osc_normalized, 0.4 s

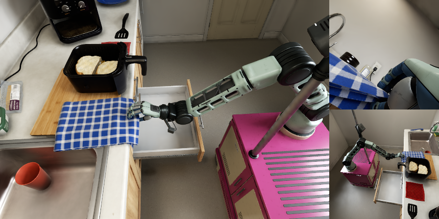R 162 825 920, -3 89 -46, -1 46 89, 22, tips 13 19 104, 18 53 105, 4 54 105, -10 55 102, -23 56 91. Camera -300 716 1543, 62 -3 -78, -6 -100 -1

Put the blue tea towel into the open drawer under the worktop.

[0.000, -0.017, 0.013, -0.046, -0.004, 0.000, 0.84, 0.001, 0.035, 0.001, 0.000, -0.047, 0.001, 0.000, -0.045, 0.001, 0.000, -0.047, 0.000, -0.001, -0.035, 0.000]
